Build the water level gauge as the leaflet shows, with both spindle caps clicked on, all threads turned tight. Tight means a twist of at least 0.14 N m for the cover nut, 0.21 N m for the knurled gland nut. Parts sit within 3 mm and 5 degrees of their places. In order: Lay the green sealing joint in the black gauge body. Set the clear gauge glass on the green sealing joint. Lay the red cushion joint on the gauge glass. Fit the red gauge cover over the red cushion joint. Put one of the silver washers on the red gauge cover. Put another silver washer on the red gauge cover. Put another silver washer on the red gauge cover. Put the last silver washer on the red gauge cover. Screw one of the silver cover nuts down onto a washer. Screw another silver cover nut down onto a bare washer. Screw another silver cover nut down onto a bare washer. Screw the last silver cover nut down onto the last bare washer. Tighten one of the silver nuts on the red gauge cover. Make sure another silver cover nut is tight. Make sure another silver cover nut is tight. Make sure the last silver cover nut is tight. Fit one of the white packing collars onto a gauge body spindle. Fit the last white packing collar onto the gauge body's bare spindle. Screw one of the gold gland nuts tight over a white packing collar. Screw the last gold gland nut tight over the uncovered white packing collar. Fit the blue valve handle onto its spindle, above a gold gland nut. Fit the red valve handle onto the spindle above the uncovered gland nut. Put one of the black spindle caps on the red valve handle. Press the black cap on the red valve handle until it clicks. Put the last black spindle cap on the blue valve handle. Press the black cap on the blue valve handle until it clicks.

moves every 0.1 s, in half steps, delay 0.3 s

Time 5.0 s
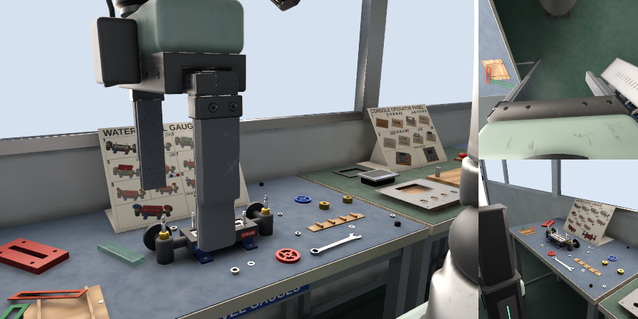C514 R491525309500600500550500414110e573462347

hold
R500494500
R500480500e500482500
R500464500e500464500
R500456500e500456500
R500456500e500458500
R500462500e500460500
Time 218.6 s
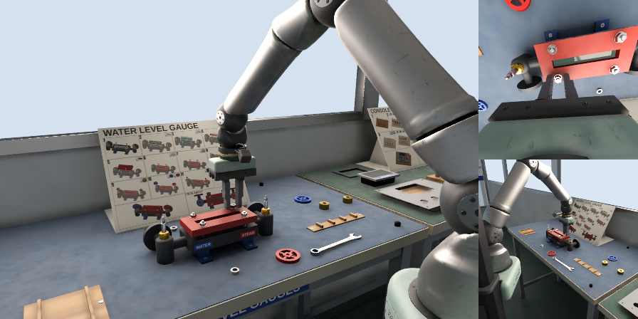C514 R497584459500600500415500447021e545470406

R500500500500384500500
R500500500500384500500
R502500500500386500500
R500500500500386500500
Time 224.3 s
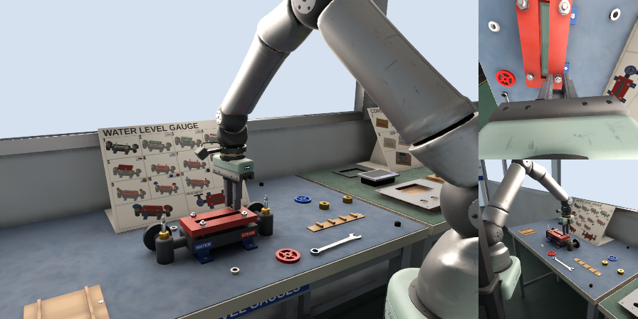C514 R497584459500600500428500569021e535471398

R500500500500386500500
R500500500500384500500e533498529
R500500500500386500500
R500500500500386500500
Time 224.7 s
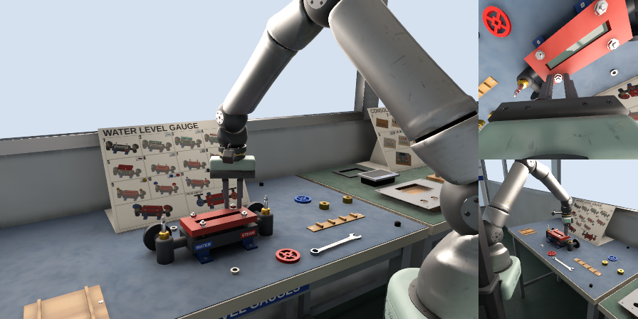C514 R497584459500600500401500489021e541470403

R500500500500386500500
R500500500500384500500
R500500500500384500500
R500500500500386500500
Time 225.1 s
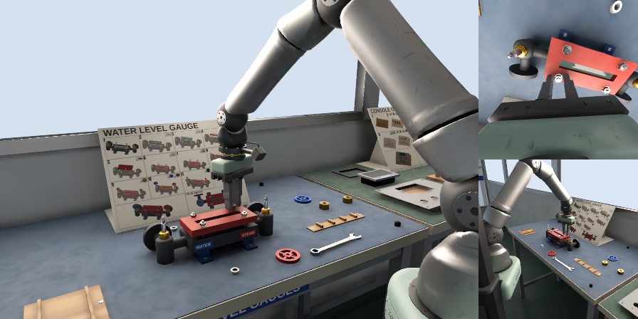C514 R497584459500600500445500416021e548470409

R500500500500386500500
R500500500500386500500
R500500500500386500500
R500500500500388500500
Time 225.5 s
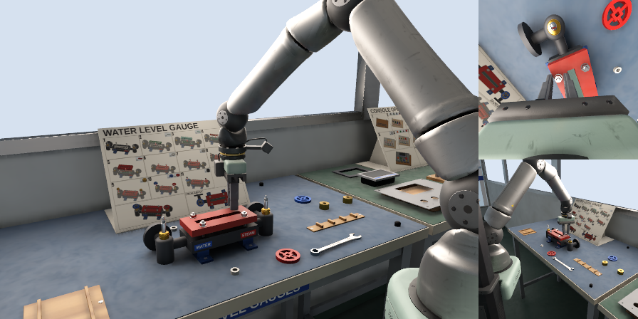C514 R497584459500600500531500405021e553471414

R500500500500398500500
R500500500500410500500
R500500500500430500500e520512522
R500502500500450500479
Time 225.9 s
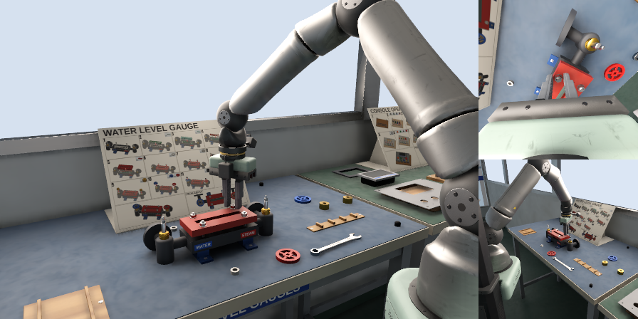C514 R497584459500600500593500462021e559473419

R500500500500474500500
R500500498500492500500
hold
hold
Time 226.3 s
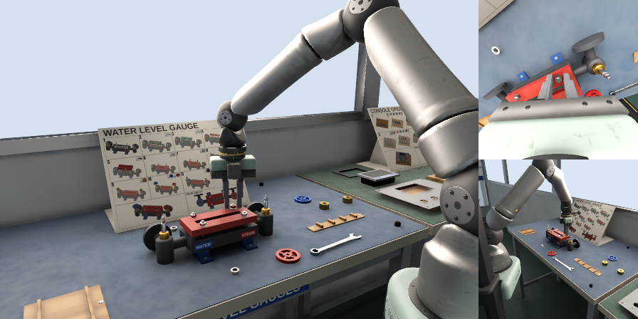C514 R497584459500600500599500517013e563475424

hold
R500500500500536500500
R500500500500572500500
R500500500500594500500
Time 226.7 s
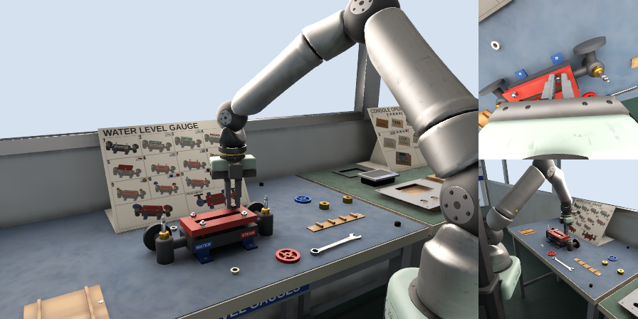C514 R497584459500600500598500520012e564475424

R500500500500608500500
R500500500500614500500
R500500500500614500500
R500500500500614500500
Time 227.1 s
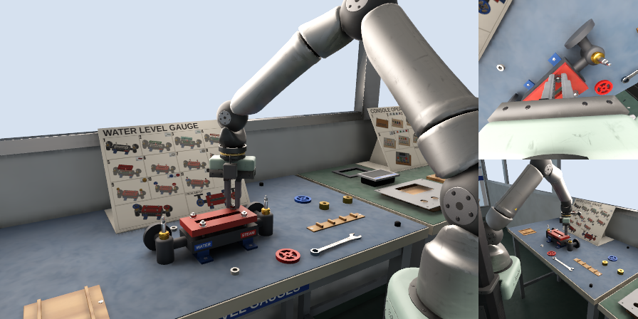C514 R497584459500600500597500474012e560473421

R498500500500614500500
R498500500500614500500
R498500500500614500500
R498500500500616500500
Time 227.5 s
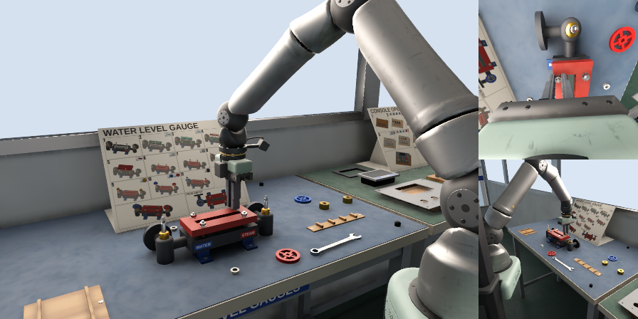C514 R497584459500600500542500409012e554471415

R498500500500616500500e478500482
R498500500500614500500
R498500502500614500500
R498500502500616500500
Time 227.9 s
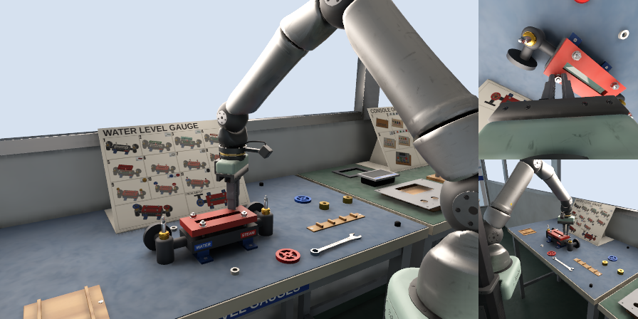C514 R497584459500600500457500410012e548470409

R500498502500616500500
R500498502500614500500
R500498502500614500500
R500498502500614500500
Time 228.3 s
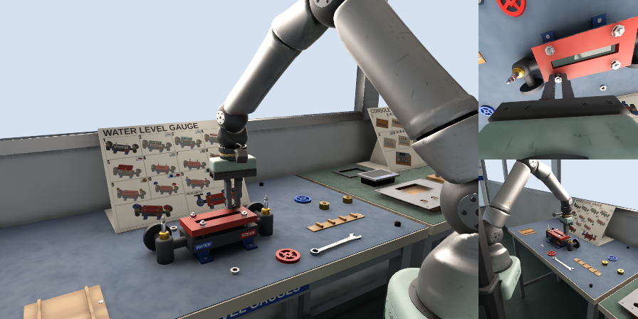C514 R497584459500600500403500477012e543470404

R500498502500614500500
R500498502500614498500
R500498502500614498500
R500498502502604500500
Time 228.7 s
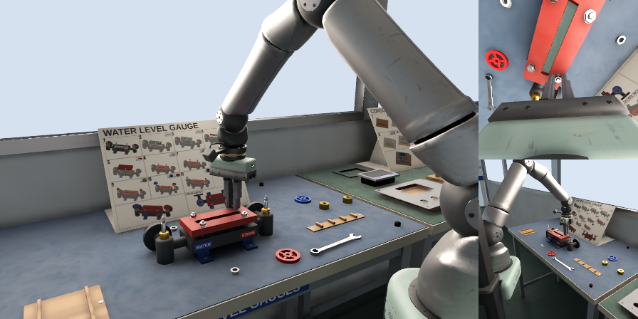C514 R497584459500600500420500560012e537471399

R500498500502588500500
R500498500500568500500
R500498500500550500510
R502498500500528500509e498500498
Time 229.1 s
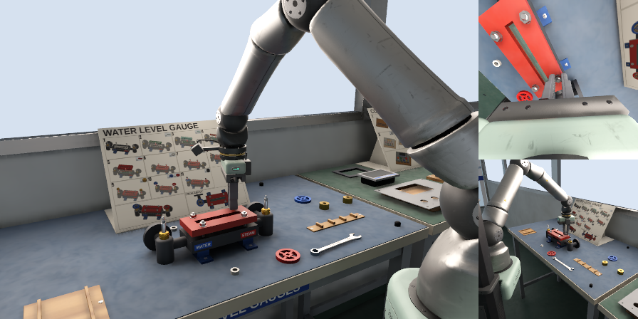C514 R497584459500600500492500600012e530473394

hold
hold
R498502498500494498500
R500500500500466500500
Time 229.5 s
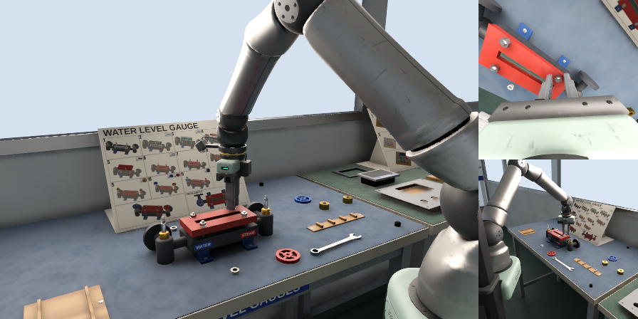C514 R497584459499600500531500595022e528474391

R500500500500432500500
R502500502500406500500
R498500500500392500500
R500500500500386500500
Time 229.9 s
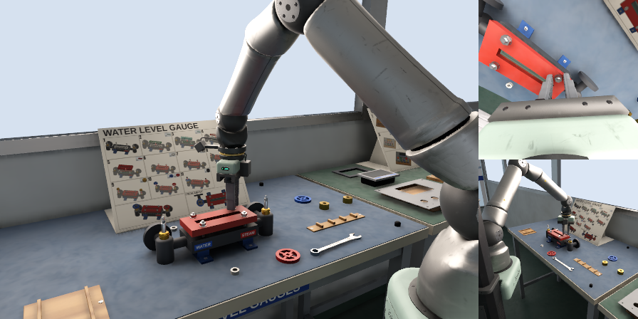C514 R497584459500600500521500598021e528473392

R500500500500384500500
R500500500500386500500
R500498500500386500500
R500500500500386500500
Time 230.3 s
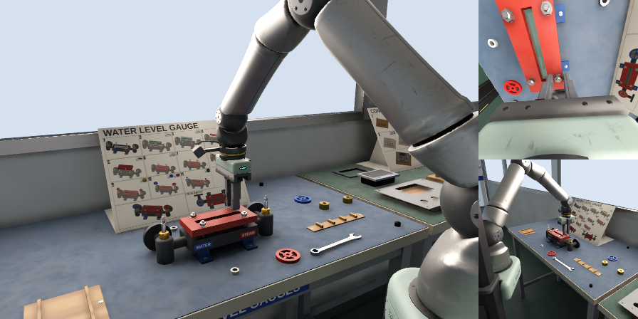C514 R497584459500600500445500584021e534471397

R500500500500386500500
R502500500500386500500
R500500500500386500500e533500529
R500500500500386500500
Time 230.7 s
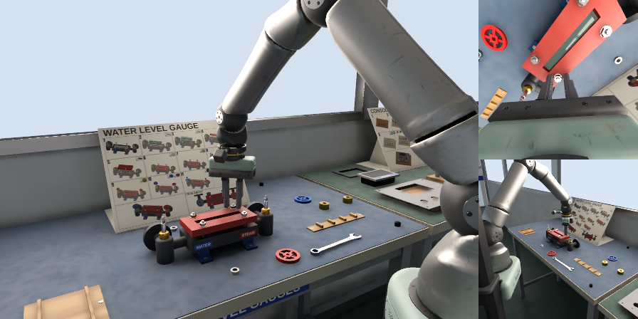C514 R497584459500600500401500511021e540470402

R500500500500384500500
R500500500500386500500
R500500500500386500500
R500500500500386500500
